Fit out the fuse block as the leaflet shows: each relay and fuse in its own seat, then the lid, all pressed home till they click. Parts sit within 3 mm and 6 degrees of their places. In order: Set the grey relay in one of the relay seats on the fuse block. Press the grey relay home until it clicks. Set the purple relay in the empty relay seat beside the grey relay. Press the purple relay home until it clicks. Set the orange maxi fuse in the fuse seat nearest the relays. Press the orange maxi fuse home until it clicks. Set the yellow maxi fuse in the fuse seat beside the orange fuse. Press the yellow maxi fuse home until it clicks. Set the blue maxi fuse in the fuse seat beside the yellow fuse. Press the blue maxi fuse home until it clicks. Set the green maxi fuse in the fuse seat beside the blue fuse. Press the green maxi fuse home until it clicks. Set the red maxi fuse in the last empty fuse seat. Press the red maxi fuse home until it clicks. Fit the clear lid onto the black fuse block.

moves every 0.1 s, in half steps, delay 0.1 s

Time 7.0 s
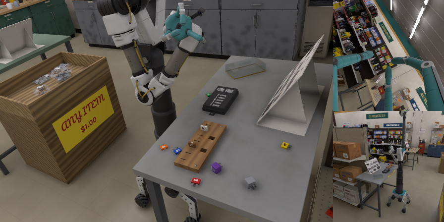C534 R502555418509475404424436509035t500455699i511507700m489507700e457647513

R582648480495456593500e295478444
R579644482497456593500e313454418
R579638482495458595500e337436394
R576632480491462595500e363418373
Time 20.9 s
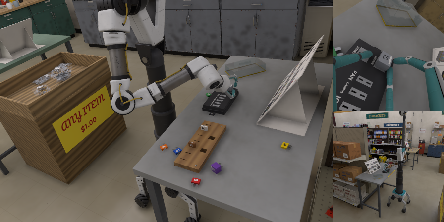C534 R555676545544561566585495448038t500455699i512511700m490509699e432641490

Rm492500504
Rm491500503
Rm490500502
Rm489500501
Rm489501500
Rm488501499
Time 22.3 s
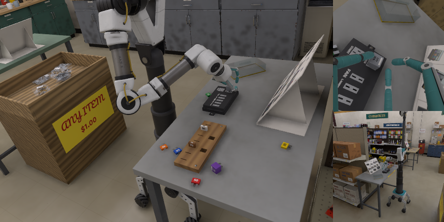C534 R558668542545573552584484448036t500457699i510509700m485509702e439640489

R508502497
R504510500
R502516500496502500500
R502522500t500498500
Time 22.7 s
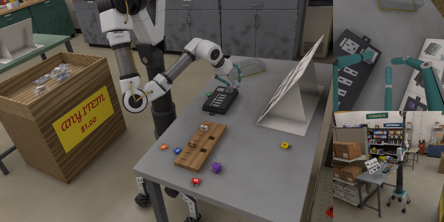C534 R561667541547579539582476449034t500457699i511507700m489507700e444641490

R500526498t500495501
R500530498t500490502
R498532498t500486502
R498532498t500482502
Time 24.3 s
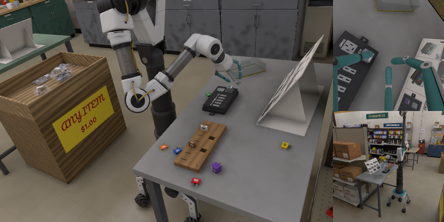C534 R561662540547579538582475448035t500455700i511507700m489507700e446640490

hold
R493488489496492496500
R485478471489482491500
R474474440482466482500
R464478417474454477500
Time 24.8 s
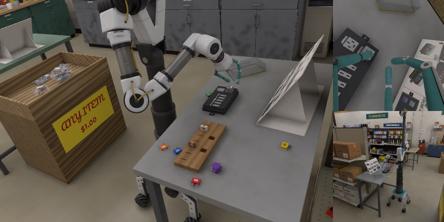C534 R560661538548579538584472453034t500455700i511507700m489507700e446640488

R456486398469444471500
R451490388465438467500
R448496383462434466500e407410397
R448498381462432466500e406402405
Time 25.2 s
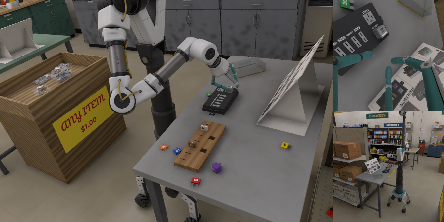C534 R553659522548578539587454485034t500455700i511507700m489507700e436630472

R448504379460432466500
R448504379460432464500
R448506379460434464500
R448508381460434464500
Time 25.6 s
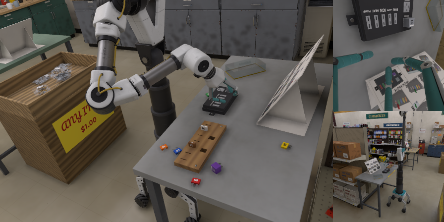C534 R546659506549578540578441521034t500455700i511507700m489507700e422615459

R448510379460434464500
R448510379460434464500
R448512379460434462500
R448512379460434462500
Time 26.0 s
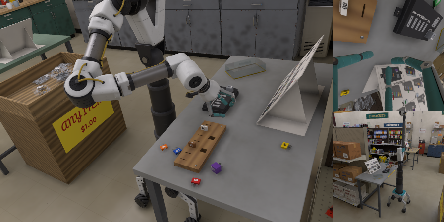C534 R537661485549577542548436561034t500455700i511507700m489507700e411600451

R448512379460434462500
R446514379458434462500
R448514381458434462500
R446516381458436462500
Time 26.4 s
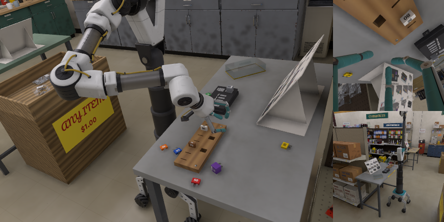C534 R529664465550575543510446584034t500455700i511507700m489507700e405589448

R448518381458436462500
R448520381458436460500
R448522379458434460500
R446524383460436462500
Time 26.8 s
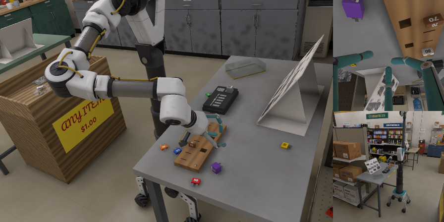C534 R521667447551574544471467590034t500455700i511507700m489507700e402586448

R451524394462442466500
R459524410467450469500
R469522433474462477500
R477520454482472484500
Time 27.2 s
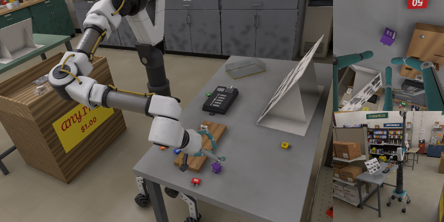C534 R515670431551573545443489582034t500455700i511507700m489507700e404589448

R487512475489484491500
R493506489
hold
hold
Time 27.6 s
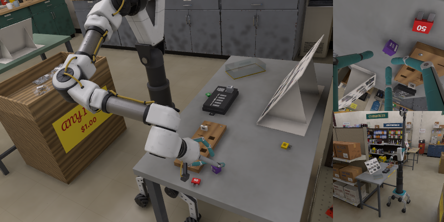C534 R512673425551573546433500575034t500455700i511507700m489507700e407592448

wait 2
R501508514501500510500
R500518522502500518500
R502532522502500518500
R501540514
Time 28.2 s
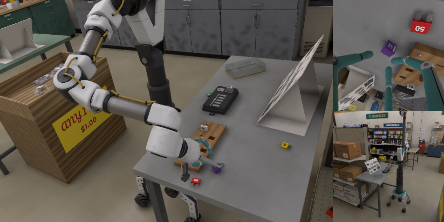C534 R511675426548575546433497574034t500455700i511507700m489507700e408592448

R501540508
R500534504
R500524502
R502516502
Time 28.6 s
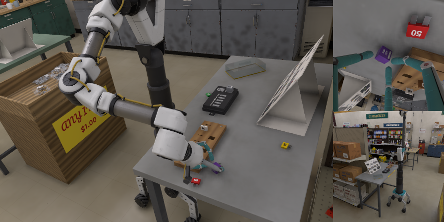C534 R511681427544577546434493574034t500455700i511507700m489507700e411596449

Ri501500500
Ri503500500
Ri505501500
Ri507503501
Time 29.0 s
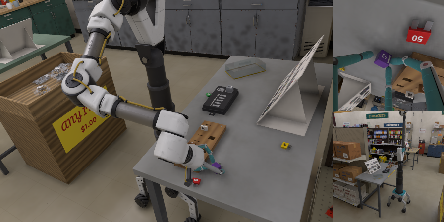C534 R512683427544577546433493574033t500455700i509505699m489507700e412597449

Ri509505501
Ri510507502
Rt500514500i506505502m506496500
Rt500516500i494499503
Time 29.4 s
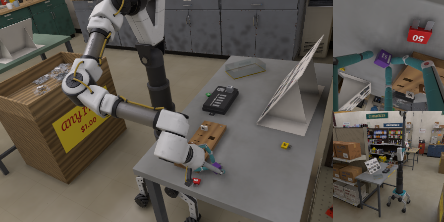C534 R512683427544577546433493574034t500455700i511505699m489507700e412597449

Ri489497502
Rt500507499i489497502
Rt500510498i486493498m504496498
Rt500513498i490491495m505495497
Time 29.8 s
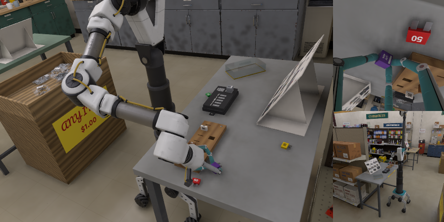C534 R512683427544577546433493574020t500468700i505506702m493505701e412597449

Rt500515497i496491495m507493495
Rt500516497i506492497m510491494
Rt500517496i512492497m512489493
Rt500518496i514490497m511487494
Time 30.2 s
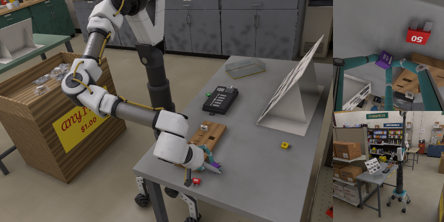C534 R512684427544577546434493574018t500470700i504506701m494506699e412597449

hold
hold
hold
hold
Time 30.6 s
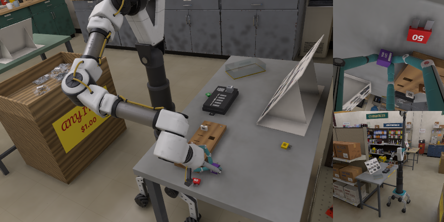C534 R512683427544577546434494574021t500470700i513503699m502505696e412597449

R499484514505506506500
R505464530511514509500
R512450557520530518500
R520442582529542525500
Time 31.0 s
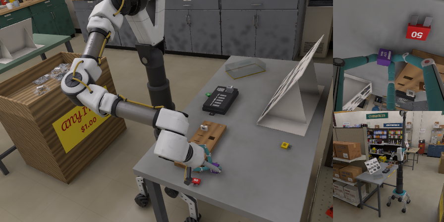C534 R512682428544577546435492575023t500470700i516502699m505505696e411596449

R526446604535554531500t500502499i483505501m479496507
R530452616542558534500t500503499m471495507e473466495
R530460620544562538500t500505499m468497507
R532464621546562540500t500508498i493499500m478494502
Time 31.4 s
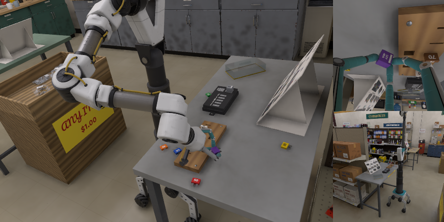C534 R516674442544576548459470586022t500468700i505508700m489505701e406591448

R532470623546562542500t500510498i495499500m498496500
R533474625546562542500t500509498i493499499m506497499
R532476623546562542500
R530478624546562542500
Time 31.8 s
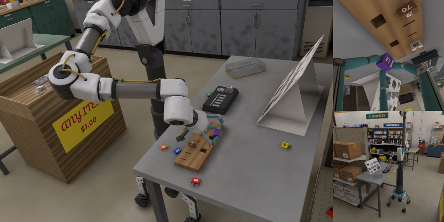C534 R521669460545573551497444583030t500474699i498513701m475499703e404588448

R530482624547562544500
R530484624547560544500
R532486623547560544500
R532486623547558546500
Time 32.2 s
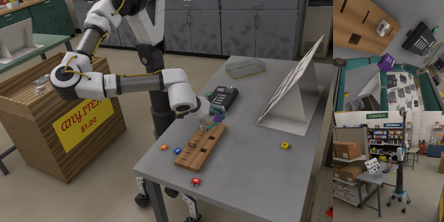C534 R526666479545571554536430562028t500476698i497513701m477499703e405591449

R532488623547558546500
R532490623547558546500
R532494623547558548500
R532496623547558548500
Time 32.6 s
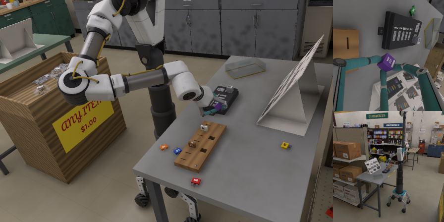C534 R531665498546569557567432529028t500476698i496513701m477499703e408598451

R532498623547556550500
R530500624547556550500
R532502623545556550500
R530506624545554550500
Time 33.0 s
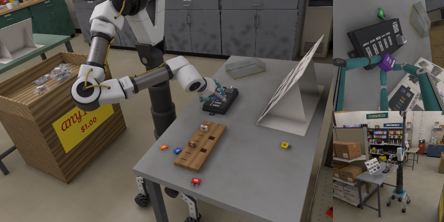C534 R536665516546566560586449490028t500476698i496514701m477499703e414609456

R532512623545554550500
R532518619545554550500
R529526610541548546500
R523532594536542541500
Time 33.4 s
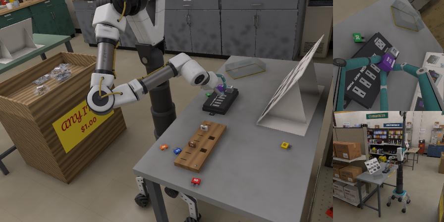C534 R540666533546564562588475460028t500476698i496514701m477499703e420623466

R517534569525530530500
R511534545516520520500
R505526526
hold
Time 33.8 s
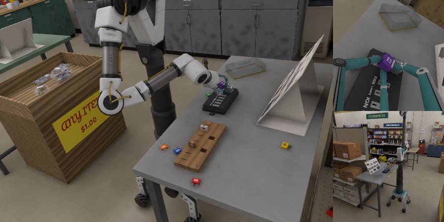C534 R544671547546562564579504439028t500476698i497514701m477499703e423632477

Rt500492502
Rt500487503m500498500
Rt500484503
Rt500497500
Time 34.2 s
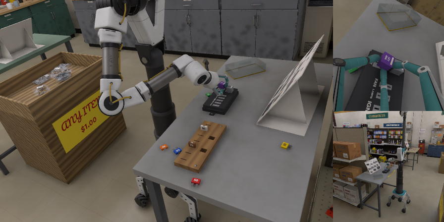C534 R545672548547561563578505437031t500469700i502512701m478498703e423633479

Rt500506499
Rt500509498
Rt500506499
hold
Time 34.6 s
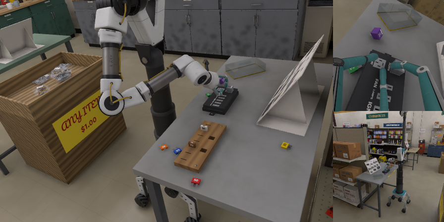C534 R545672548547562563578506437031t500467700i500511701m478497703e423633479

hold
hold
Rm498500500
Rm498499500
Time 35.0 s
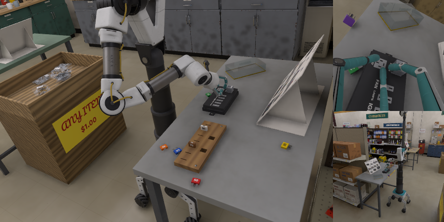C534 R545673549546562564578506438028t500471700i495509700m479497702e423633479

Rm498498500
Rm498498500
Rm499498500
hold
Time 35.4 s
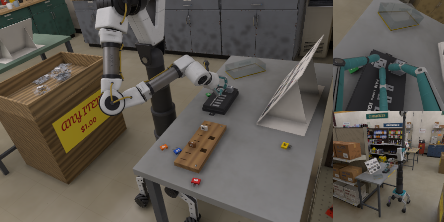C534 R545673548546562564578506438028t500471700i495509700m479495702e423633479

Rm499499500
Rm499498500
hold
Rm498498500
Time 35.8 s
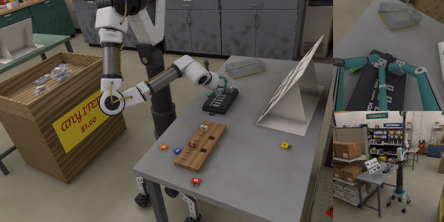C534 R545673548546562564578506438029t500471700i495509700m478494702e423633479

Rm498498500
Rm498498500
hold
Rm499499500
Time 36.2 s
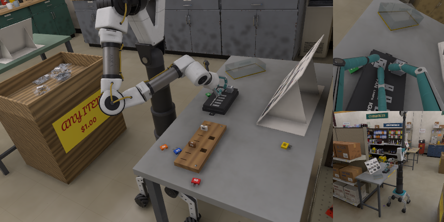C534 R545673548546562564578506438030t500471700i495509700m478491702e423633479

hold
hold
Rm499499500
R499488508t500508500i524501500m503519497
